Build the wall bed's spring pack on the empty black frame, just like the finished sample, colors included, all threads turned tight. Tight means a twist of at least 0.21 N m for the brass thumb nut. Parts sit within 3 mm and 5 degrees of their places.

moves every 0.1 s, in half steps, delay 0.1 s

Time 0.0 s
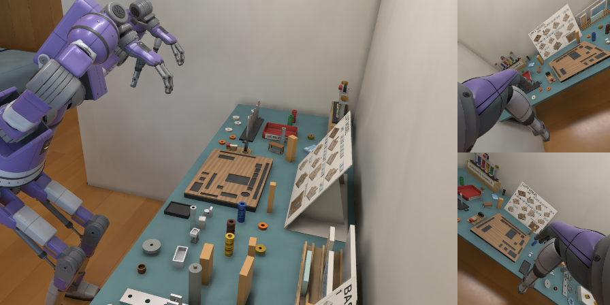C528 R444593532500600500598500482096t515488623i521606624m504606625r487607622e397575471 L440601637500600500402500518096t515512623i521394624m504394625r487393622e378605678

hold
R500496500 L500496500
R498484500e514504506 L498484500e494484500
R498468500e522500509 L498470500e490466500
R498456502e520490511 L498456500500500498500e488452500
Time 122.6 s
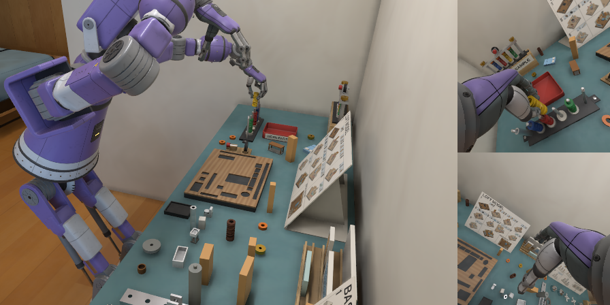C528 R498560495500600500596500473096t515488623i521606624m504606625r487607622e450553443 L537643663500600500404500528015t514468623i524440625m506438625r490457555e447588646

L500502494
L498506488m500513494
L493512482
L491514478
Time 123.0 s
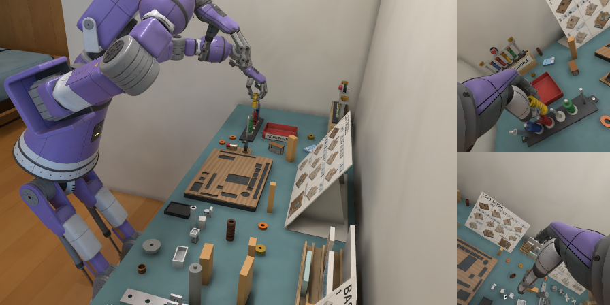C528 R498560495500600500596500473096t515488623i521606624m504606625r487607622e450553443 L537644661500600500404500528015t514468624i524440625m506437625r490457555e445588647

L493518480
L496522486
L498526494t503479493
L498532498
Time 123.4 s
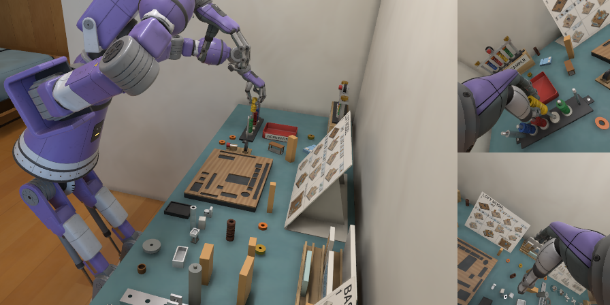C528 R498560495500600500596500473096t515488623i521606624m504606625r487607622e450553443 L536650658500600500404500528015t514468624i524440625m506438625r490457555e444588648

L500546500
L500556500
L500562500
L500560500
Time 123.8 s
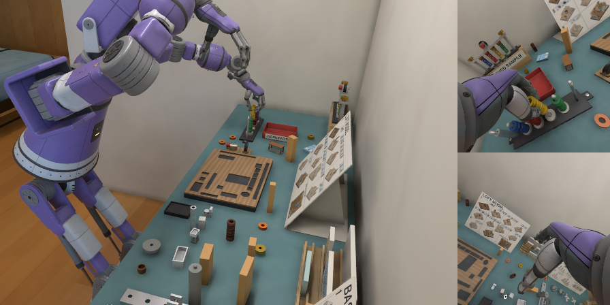C528 R498560495500600500596500473096t515488623i521606624m504606625r487607622e450553443 L536660658500600500404500528015t514468624i524440625m506438625r490457555e446590647

L500550500
L500538500
L500524500
L500512500
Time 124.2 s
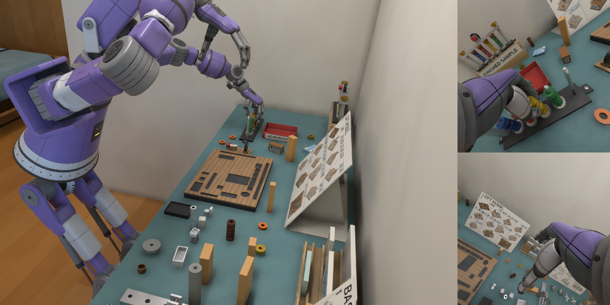C528 R498560495500600500596500473096t515488623i521606624m504606625r487607622e450553443 L536668658500600500404500528015t514469624i524440625m506438625r490457555e449593645

L500504500
hold
hold
Lt502489496i498505498m500507497
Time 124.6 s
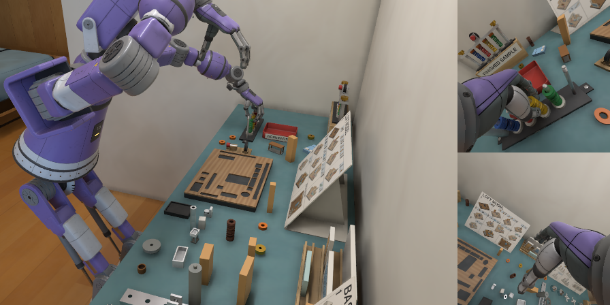C528 R498560495500600500596500473096t515488623i521606624m504606625r487607622e450553443 L536669658500600500404500528015t514469624i524440624m506438625r490457555e449593645

L500502500500502500500t499500500i500501500m500501500
Lt500501500i500499500m500499500
L500502502t500501500i500498500m500498500
Lt500501500i500498500m500497500
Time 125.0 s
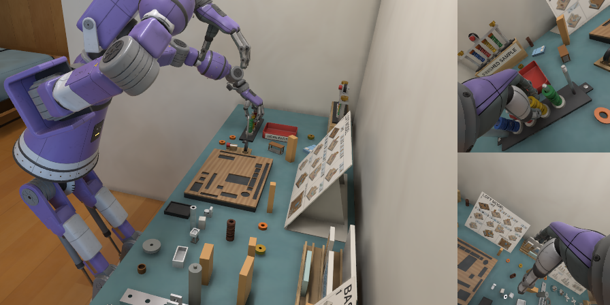C528 R498560495500600500596500473096t515488623i521606624m504606625r487607622e450553443 L536669658500600500404500528019t514471624i525438625m506436625r490457555e449594645

L500500500t500502500i500497500m500497500
L500492500500498500500t500507500i500492500m500492500r500501504
L500480500i499492500r500501505
L500460500m500496500r500500507
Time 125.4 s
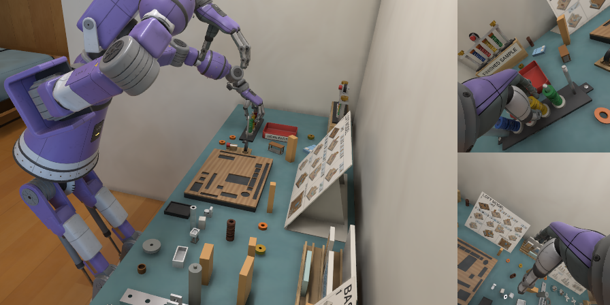C528 R498560495500600500596500473096t515488623i521606624m504606625r487607622e450553443 L536667658500600500404500528031t514476624i524431625m506429625r490458558e448593646

L500444498t501501500r500501506
L498432488500502500500r500501505
L491434476500504502500t501496500i500501500m500502500r500502504
L486446452500508502500t500496500m500501500r500501502
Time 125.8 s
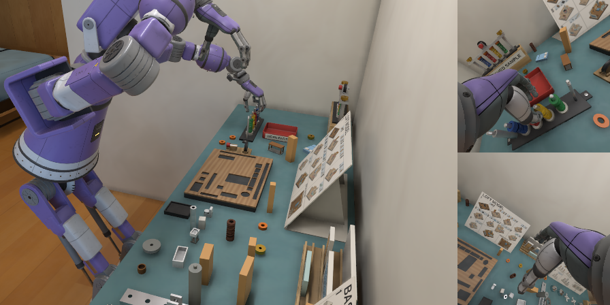C528 R498560495500600500596500473096t515488623i521606624m504606625r487607622e450553443 L535653655500600501404500529032t515476624i524430625m506429625r490460566e443588648

L480462427498514500500t501483496i499507499m500507498r500500499
L471480401498518500500t500498500i500503500m500503500r500500501
L466494387500522500500t501489498i500505500m500506499r500500499
L462500375500524500500t500507502i501498501m500499501r500500501
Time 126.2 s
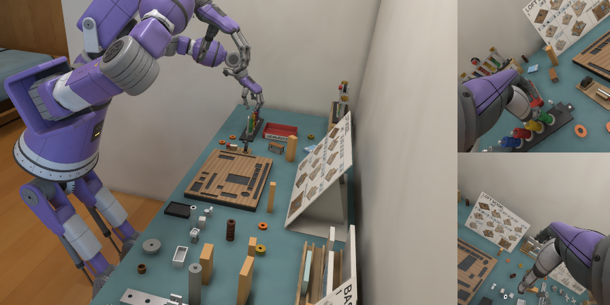C528 R498560495500600500596500473096t515488623i521606624m504606625r487607622e450553443 L530649637500600501408500540020t515468623i523434625m506434624r490460566e437583650

L462500373498524500500i500499501m500499501e488498504
L462500373498524502500
L464500375498524500500
L462504373498524500500
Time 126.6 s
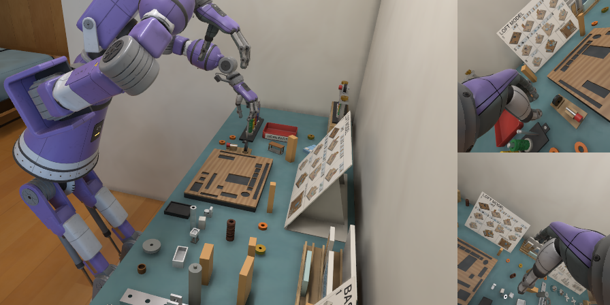C528 R498560495500600500596500473096t515488623i521606624m504606625r487607622e450553443 L522649610500600501417500555026t515473624i523433626m506433625r490460566e436583650

L464502373498524500500
L464500375500524502500
L462500375500524502500
L462500375498524500500
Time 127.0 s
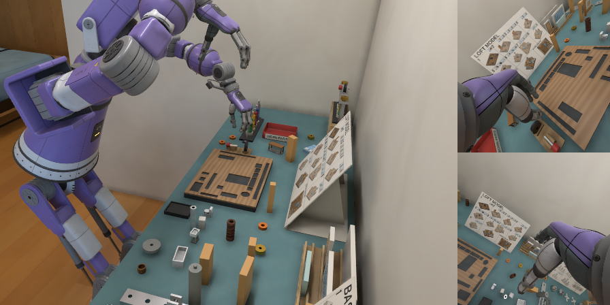C528 R498560495500600500596500473096t515488623i521606624m504606625r487607622e450553443 L515649584500600501427500569026t515473624i523433626m506433625r490460566e443587648

L462502375498524500500
L462500373500524500500
L462500375500522500500e573540458
L464500377498522500500e576538448
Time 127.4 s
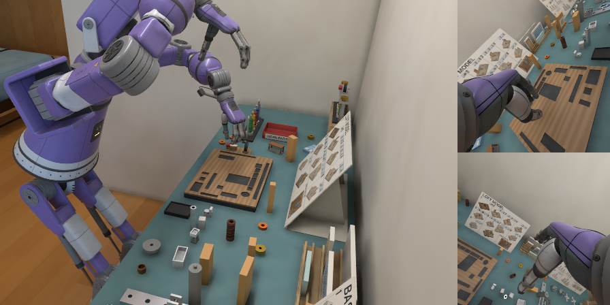C528 R498560495500600500596500473096t515488623i521606624m504606625r487607622e450553443 L506649554500600500442500581026t515473624i523433626m506433625r490460566e456595641

L462500373498524500500e582540433
L464500377500524500500e580542423
L464500377500524500500e577540414
L464502377500524500500e573536404
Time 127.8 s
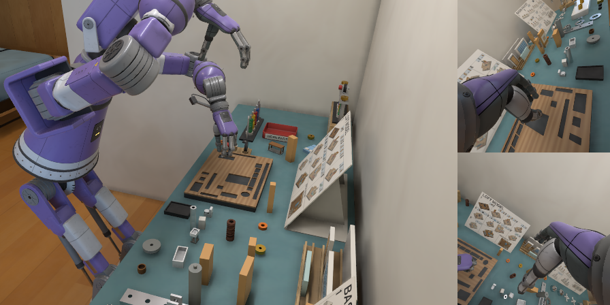C528 R498560495500600500596500473096t515488623i521606624m504606625r487607622e450552443 L500649531500600500455500589026t515473624i523433626m506433625r490460566e473603626

L462502377500522500500e567532396
L462500373498522500500e560528386
L462500375498524500500e550522382
L462500379500524500500e540516381
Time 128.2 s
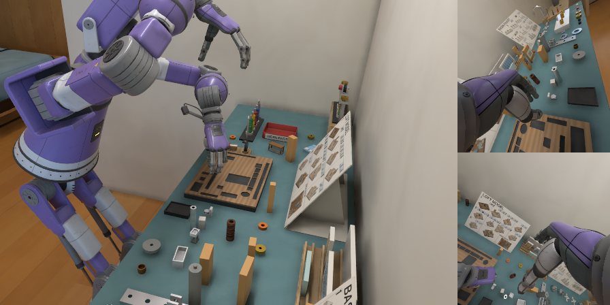C528 R498560495500600500596500473096t515488623i521606624m504606625r487607622e450553443 L491650501500600500473500596026t515473624i523433626m506433625r490460566e486609602

L462500379500522500500e530512379
L469500391498520500500e519508391
L473500409498518500500
L480500437498512498500
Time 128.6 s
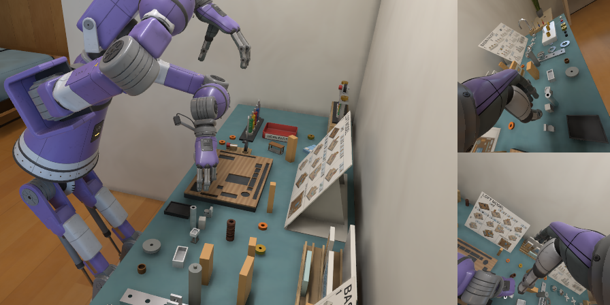C528 R498560495500600500596500473096t515488623i521606624m504606625r487607622e450553443 L485650480499600501486499599026t515473624i523433626m506433625r490460566e491611579

L489500460498506498500
L495500482
hold
hold
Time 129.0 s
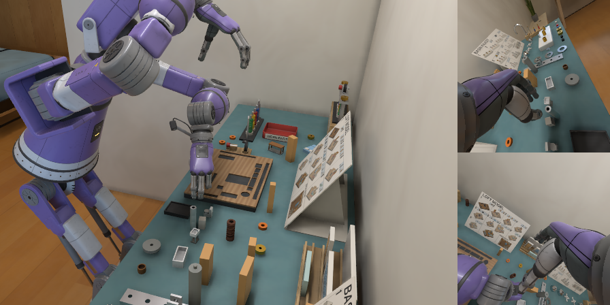C528 R498560495500600500596500473096t515488623i521606624m504606625r487607622e450553443 L484650476500600500488500599026t515473624i523433626m506433625r490460566e491611574

hold
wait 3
L498508500
L496516500
L492530498
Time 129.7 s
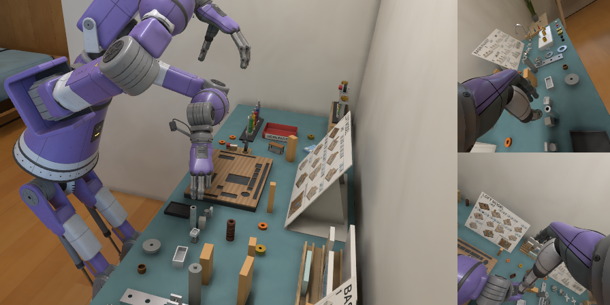C528 R498560495500600500596500473096t515488623i521606624m504606625r487607622e450553443 L483652476500600500488500599026t515473624i523433626m506433625r490460566e491612574

L490542498500502500500
L490548498
L494544500500500500500
L496542500
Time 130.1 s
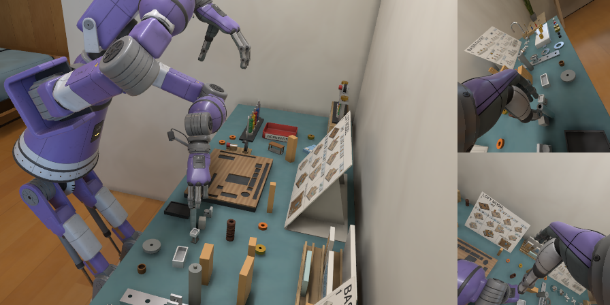C528 R498560495500600500596500473096t515488623i521606624m504606625r487607622e450553443 L482661476500600500488500599026t515473624i523433626m506433625r490460566e489617574

L500538500
L500536500
L500538500
L500536500e494512500
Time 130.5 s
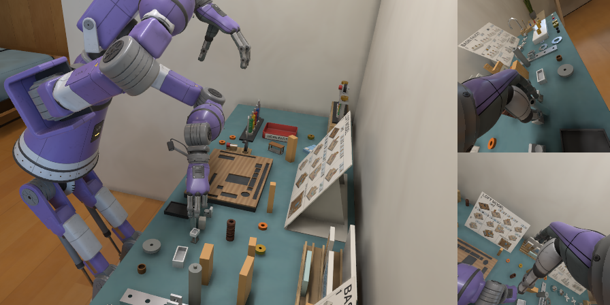C528 R498560495500600500596500473096t515488623i521606624m504606625r487607622e450553443 L481669476500600500488500599026t515473624i523433626m506433625r490460566e487622574

L500532500e496508500
L500522500
L500516500
hold
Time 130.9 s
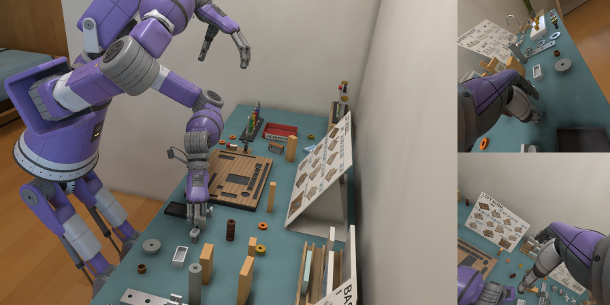C528 R498560495500600500596500473096t515488623i521606624m504606625r487607622e450553443 L482674476500600500488500599026t515473624i523433626m506433625r490460566e486623575

L500502500
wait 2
L500500500500502500500t500495500i500506500m500505500
hold
Lt500495500i500506500m500505500
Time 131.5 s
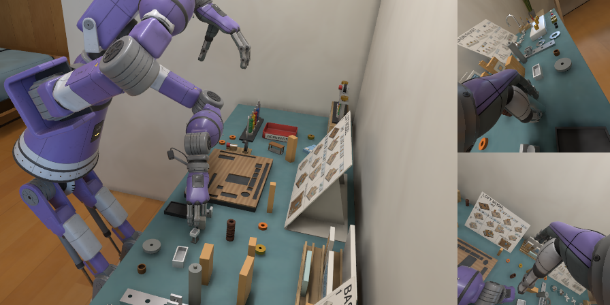C528 R498560495500600500596500473096t515488623i521606624m504606625r487607622e450553443 L482674476500600500489500599022t515471624i523435626m506435625r490460566e486623575

L500500500500498500500t500496500i500506500m500505500
Lt499496500i500505500m500505500
Lt499501500m500505500
Lt500496499i500503499m500501499
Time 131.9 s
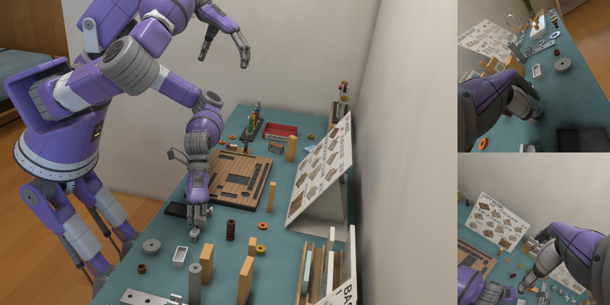C528 R498560495500600500596500473096t515488623i521606624m504606625r487607622e450553443 L482674476500600500488500599013t515468625i524441626m506440626r490460566e486623574

Lt501491497i499504498m500502498r500500497
Lt502488496i499504498
Lm500503498r500500497
Lt501489497i499507498m500505498r500500497
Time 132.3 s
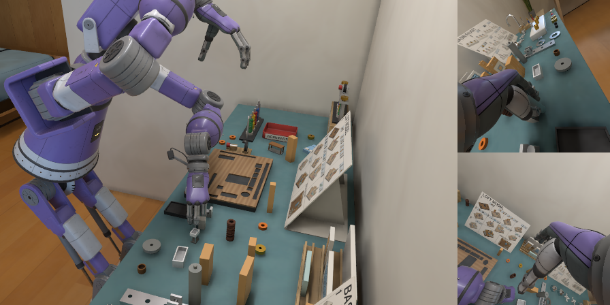C528 R498560495500600500596500473096t515488623i521606624m504606625r487607622e450553443 L482674476500600500488500599011t515466624i524441626m506440625r490459563e486623575

L500496500m500506498
L498490500r500500497
L496474498r500500497
L496460498t501488497
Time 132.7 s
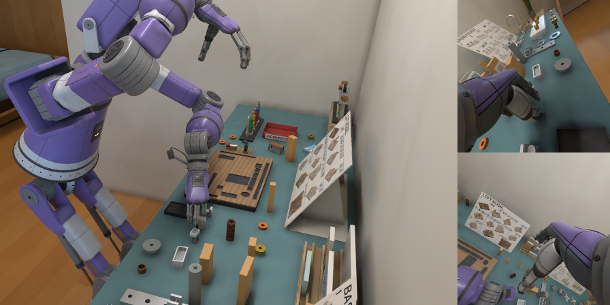C528 R498560495500600500596500473096t515488623i521606624m504606625r487607622e450553443 L481673476500600500488500599010t515467624i524442626m507441625r490459560e487623574

L498442502r500499497
L500432508500498500500t502487496i498507497m499506497
L509430528500494500500t502486495i498508497m499507497
L516440552500490500500r500499499
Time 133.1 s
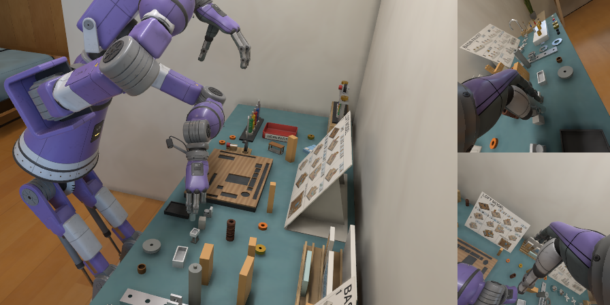C528 R498560495500600500596500473096t515488623i521606624m504606625r487607622e450553443 L481661477500600500487500599010t515466624i524442625m506441625r490459557e489617576

L527460579500484500500e502472576
L533472603500478502500e493474600
L538482619502476502500e482478617
L538488625502476500500e468480621
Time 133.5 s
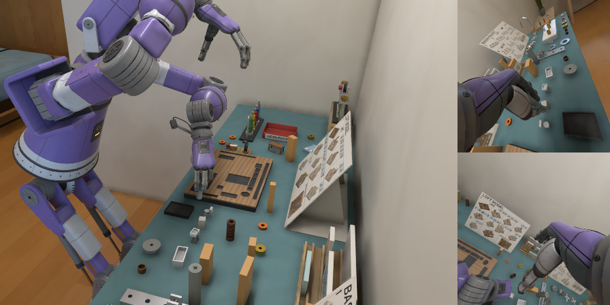C528 R498560495500600500596500473096t515488623i521606624m504606625r487607622e450553443 L487652495500600499474501597010t516466624i524442625m506441625r490458556e488612597

L540490625502474500500e458472621
L540490625500474502500
L540490625500474502500
L542488629502474500500
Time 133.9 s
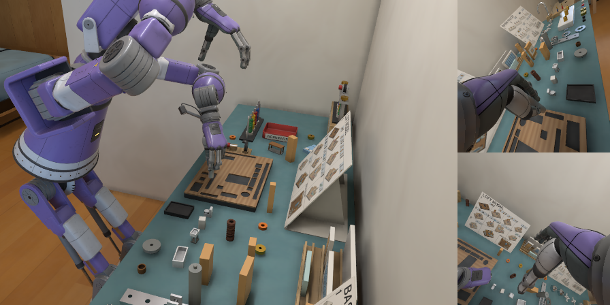C528 R498560495500600500596500473096t515488623i521606624m504606625r487607622e450553443 L495650522500600499457501590009t516466624i524442625m506441625r490458556e476606622

L540490627502474500500
L540488623500474500500
L540488625500474500500
L540488625502474500500
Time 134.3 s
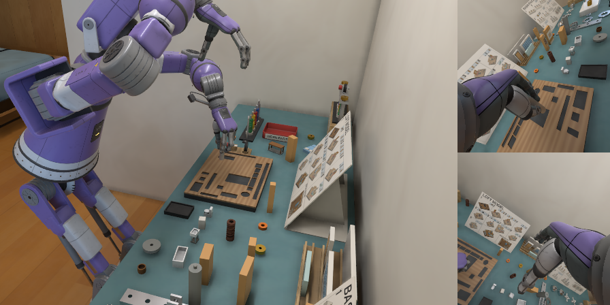C528 R498560495500600500596500473096t515488623i521606624m504606625r487607622e450553443 L503648548500600499441501580009t516466624i524442625m506441625r490458556e459596639

L542490629502474500500
L542490629500474500500
L542488627500474500500t500487496r500499499
L540488627502474500500
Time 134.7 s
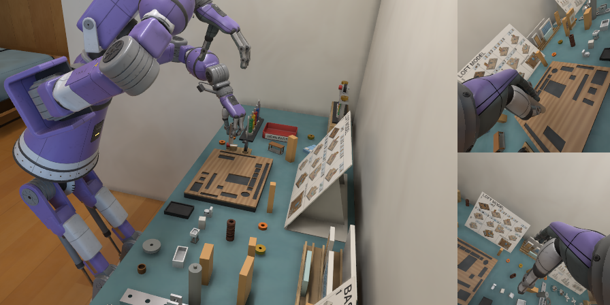C528 R498560495500600500596500473096t515488623i521606624m504606625r487607622e450553443 L511646575500600500426501568009t516466624i524442625m506441625r490458556e443587648

L540488627502474500500
L540488627502474500500e462484511
L540488625500474500500
L542488625500474500500
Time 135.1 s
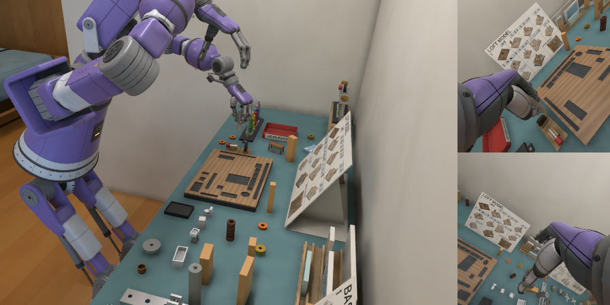C528 R498560495500600500596500473096t515488623i521606624m504606625r487607622e450553443 L519643602500600500415500553009t515466624i524443625m506441625r490457555e434582650

L540490625502474500500
L540490625502474500500
L533490609502478500500
L529490591500480500500
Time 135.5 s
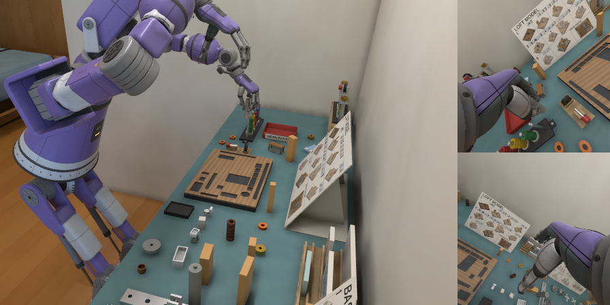C528 R498560495500600500596500473096t515488623i521606624m504606625r487607622e450553443 L527641628500600500407500536009t515466624i524443625m506441625r490457555e434582650

L522492565500486500500
L513496540502492500500
L507498520
hold
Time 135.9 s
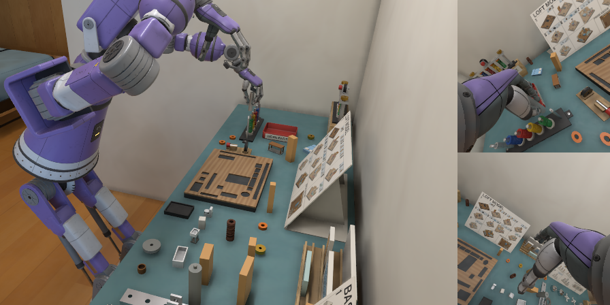C528 R498560495500600500596500473096t515488623i521606624m504606625r487607622e450553443 L531640641500600500404500528009t515466624i524443625m506441625r490457555e436583650

hold
hold
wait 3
L500502496
L498504490
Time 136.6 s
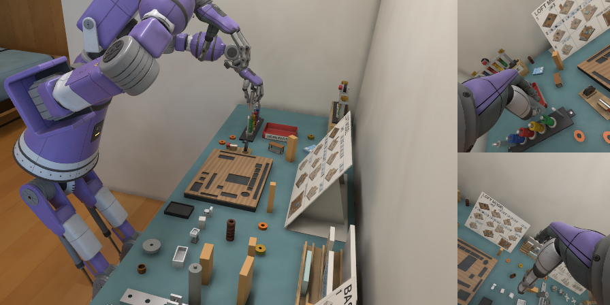C528 R498560495500600500596500473096t515488623i521606624m504606625r487607622e450553443 L531640641500600501404500528009t515466624i524443625m506441625r490457555e436583650

L495510482498498500500
L493514478
L491518482
L494520486
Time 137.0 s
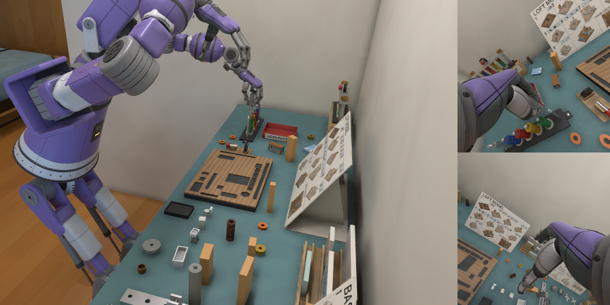C528 R498560495500600500596500473096t515488623i521606624m504606625r487607622e450553443 L531642637500600500404500527009t515466624i524443625m506441625r490457555e435582650

L498518492
L500516496
L500512500
L500506500
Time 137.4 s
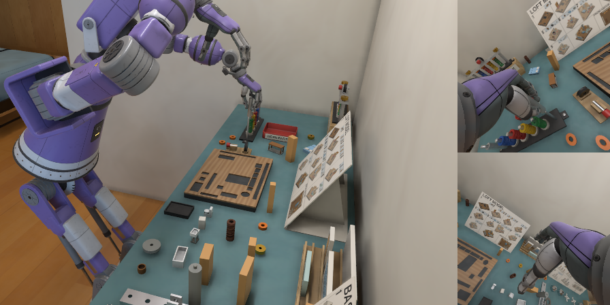C528 R498560495500600500596500473096t515488623i521606624m504606625r487607622e450553443 L530646636500600500404500527009t515466624i524443625m506441625r490457555e435582650

hold
hold
L500512500
L500528500
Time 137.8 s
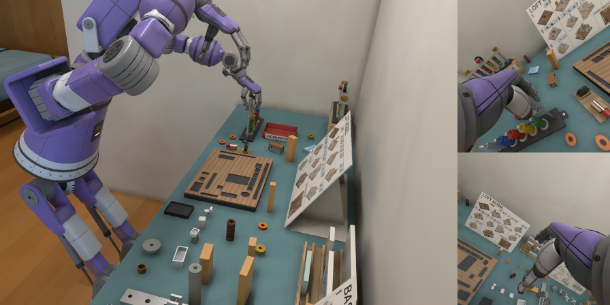C528 R498560495500600500596500473096t515488623i521606624m504606625r487607622e450553443 L530647636500600500404500527009t515466624i524443625m506441625r490457555e436583650

L500548500
L500562498
L500574498
L502574500
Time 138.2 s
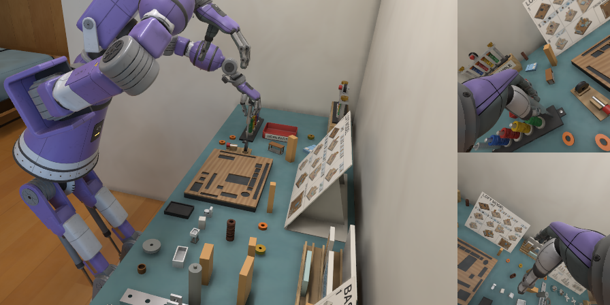C528 R498560495500600500596500473096t515488623i521606624m504606625r487607622e450553443 L530658636499600500404500527009t515466624i523443625m506441625r490457555e438585649

L502566500
L500550502
L500532500
L500516502
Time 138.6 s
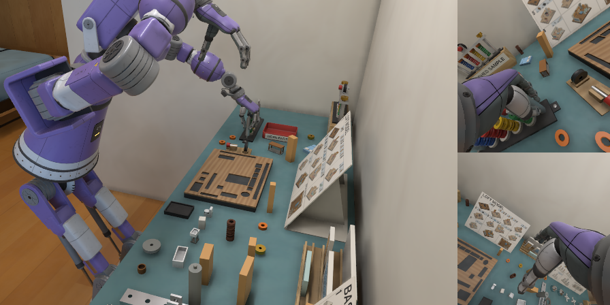C528 R498560495500600500596500473096t515488623i521606624m504606625r487607622e450553443 L530670636500600500404500527009t515467624i523443625m506442625r490457555e442588648

L502506500
hold
Lt501486495i499505498
hold
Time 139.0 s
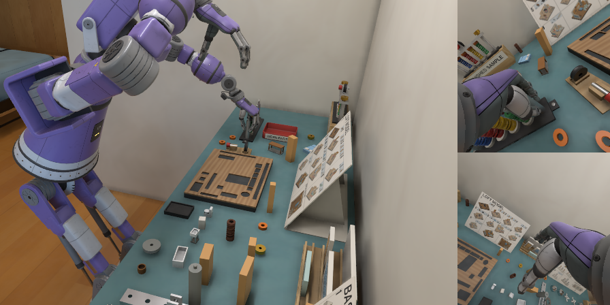C528 R498560495500600500596500473096t515488623i521606624m504606625r487607622e450553443 L530672636500600500404500527010t515467624i523443625m506442625r490457555e442589648

Lt501489497i499504499m500504498
L500500500500502500500t500496499i500501499m500501499
L500500500500504500500t500501500i500499500m500499500
Lt500501500i500499500m500499500
L502500500500500500500t500502500i500498500m500498500
Lt500502500i500498500m500497500
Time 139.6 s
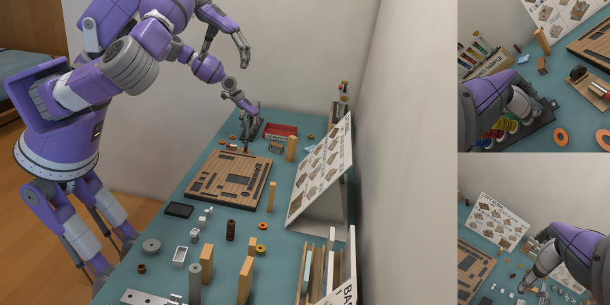C528 R498560495500600500596500473096t515488623i521606624m504606625r487607622e450553443 L530672636500600500404500528014t515469624i524442625m506440625r490457555e442589648

L500498500500498500500t500505500i500493500m500494500r500501502
L500492500t500507500i500492500m500494500r500501505
L500482500500498500500t500504500i500493500m500495500r500501505
L500466500t500501500r500501505
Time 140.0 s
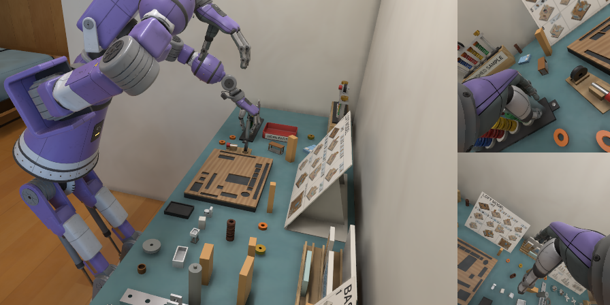C528 R498560495500600500596500473096t515488623i521606624m504606625r487607622e450553443 L530671636500600500404500527025t515475624i524435625m506434625r490458558e442588648

L498448500r500501505
L498432500r500501505
L500422498r500501504
L496424498500498500500e476484507
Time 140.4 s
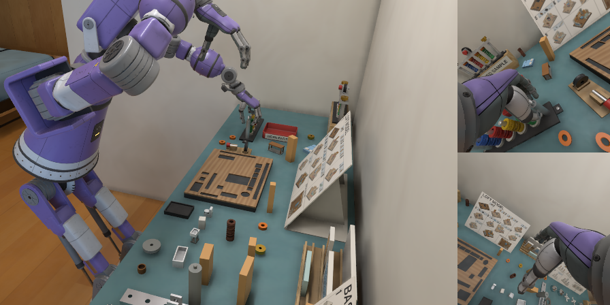C528 R498560495500600500596500473096t515488623i521606624m504606625r487607622e450553443 L530659636500600500404500527027t515474624i524433625m506432625r490459565e438584649

L488434496500496500500t500503500i500497500m501497500e472486507
L472460491500492500500t500506500i500494500m501494500e466482507
L456488485500488500500e458478507
L435522478500484500500
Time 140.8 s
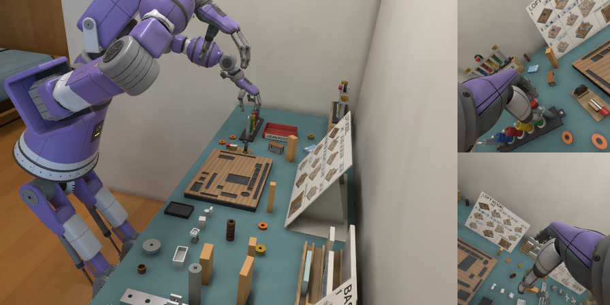C528 R498560495500600500596500473096t515488623i521606624m504606625r487607622e450553443 L526648635500600500403500523035t515478624i524429625m507429625r490460566e430580651

L423548474500480500500
L419564473498478502500
L423570470498480500500
L441560476498484500500
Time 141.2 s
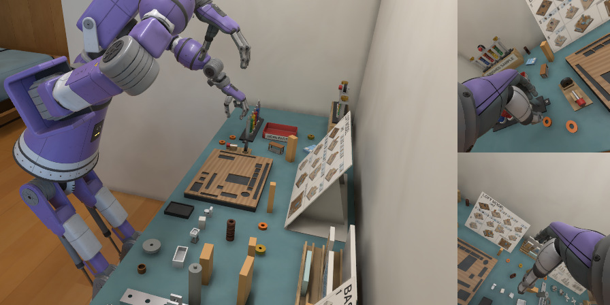C528 R498560495500600500596500473096t515488623i521606624m504606625r487607622e450553443 L510658629500600500400500509039t515480624i524427625m507427625r490460566e422575651

L457550483498488500500
L476536491
L490526494500498500500
L496514498
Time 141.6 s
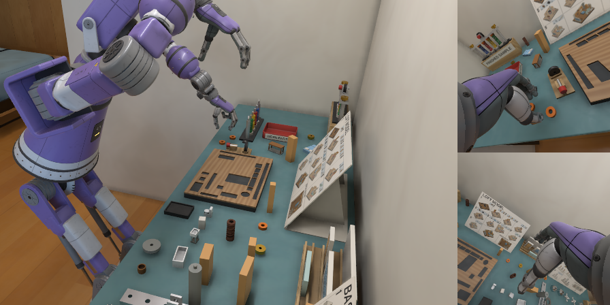C528 R498560495500600500596500473096t515488623i521606624m504606625r487607622e450553443 L502667626500600499400500502039t515480624i524427625m507427625r490460566e421578652

hold
hold
hold
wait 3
L500508498
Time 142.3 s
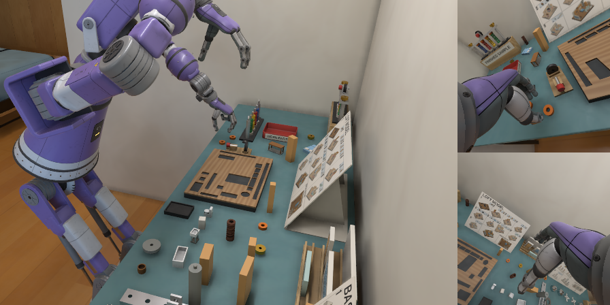C528 R498560495500600500596500473096t515488623i521606624m504606625r487607622e450553443 L502668626500600500400500501039t515480624i524427625m507427625r490460566e421578652

L500520496
L500534492
L500544488
L500546490
